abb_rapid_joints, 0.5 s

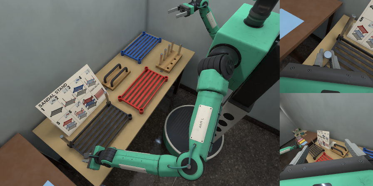R joints 19 28 -3 132 -103 64 -4, 515 -141 501, 50 86 -14, 82 -52 -24, 110. L joints -42 57 28 79 -122 17 15, 381 841 140, 67 40 -62, 52 -86 1, 19. Torso joints 720. Base. Camera 9 816 1074, 37 -44 -82, -77 -64 0
T_ROB_R: MoveAbsJ [18.7,28.4,-2.6,131.8,-102.9,63.7,-4.0], vmax, fine, tool0;
T_ROB_R: g_MoveTo 110.0;
T_ROB_L: MoveAbsJ [-42.3,57.4,28.0,78.9,-122.4,17.0,14.7], vmax, fine, tool0;
T_ROB_L: g_MoveTo 18.8;
Set_torso [719.5];
Set_base [0.0,0.0,0.0];

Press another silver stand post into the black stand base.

T_ROB_R: MoveAbsJ [19.0,28.4,-2.7,131.7,-103.0,63.8,-3.8], vmax, fine, tool0;
T_ROB_L: MoveAbsJ [-43.6,58.1,28.3,79.2,-120.9,16.9,14.8], vmax, fine, tool0;
T_ROB_L: g_MoveTo 1.4;
Set_torso [718.2];
